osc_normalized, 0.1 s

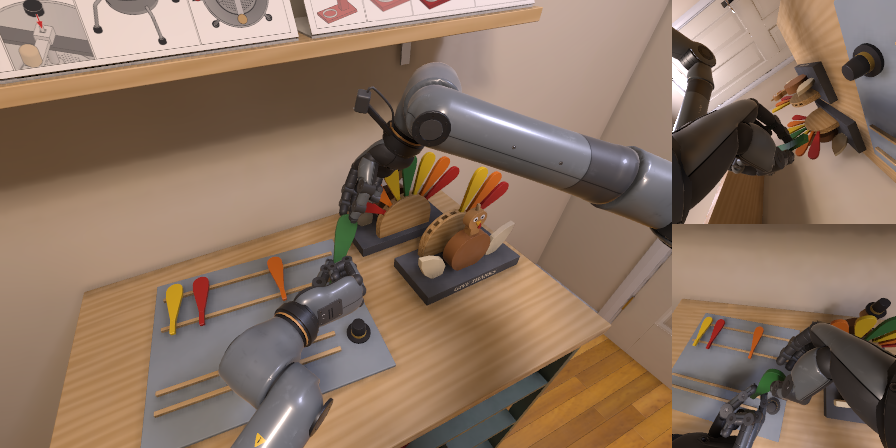R 611 -46 248, -32 53 -79, 90 -9 -42, 26, tips 17 24 124, 25 66 125, 6 68 125, -13 40 66. L 564 1 175, 95 -28 -13, 28 96 0, 0, tips 16 -35 123, 25 -59 125, 6 -45 63, -14 -43 56. Camera 195 109 592, 73 -22 -64, -33 -94 -5

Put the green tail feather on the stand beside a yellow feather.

[-0.015, 0.022, -0.028, 0.000, 0.000, 0.000, 0.65, 0.000, 0.006, 0.000, -0.001, -0.012, -0.003, 0.000, -0.010, -0.003, 0.000, 0.000, 0.000, 0.000, 0.000, 0.000, 0.000, 0.000, 0.000, 1.00, 0.000, 0.000, 0.000, 0.000, 0.000, 0.000, 0.000, 0.000, 0.000, 0.000, 0.000, 0.000]
